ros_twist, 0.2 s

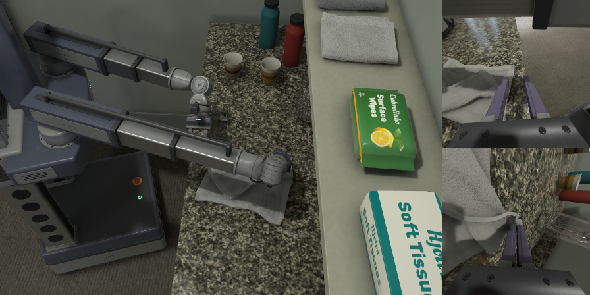R 744 -427 51, 41 63 -66, 36 56 75, 2. L 463 -388 78, -29 -78 -55, -94 34 0, 31. Camera 364 -1160 1174, 14 58 -80, 97 -25 -1

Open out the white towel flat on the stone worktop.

right_twist: {linear: {x: 0.001, y: 0.006, z: -0.006}, angular: {x: -0.03, y: 0.01, z: 0.00}}
right_gripper: {position: 0.033}
left_twist: {linear: {x: -0.002, y: -0.003, z: 0.004}, angular: {x: 0.00, y: 0.00, z: 0.00}}
left_gripper: {position: 0.031}
